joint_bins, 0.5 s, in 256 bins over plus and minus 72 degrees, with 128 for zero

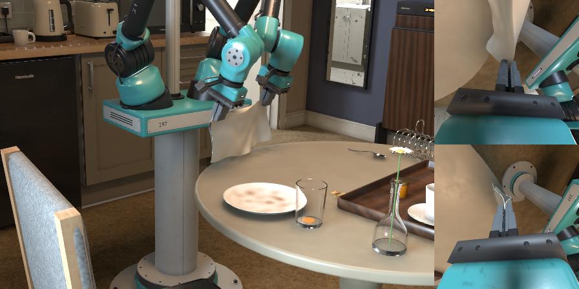R joints -8 38 109 -24 60 -75, 540 -232 156, -34 -9 -94, -91 -22 35, 2. L joints -28 43 111 -3 51 -42, 472 7 156, -35 -9 -93, -90 -22 36, 2. Camera 1824 -1256 554, -75 60 -28, 62 79 2

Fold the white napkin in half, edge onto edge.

135 127 143 124 133 125 0 121 135 136 154 127 122 0
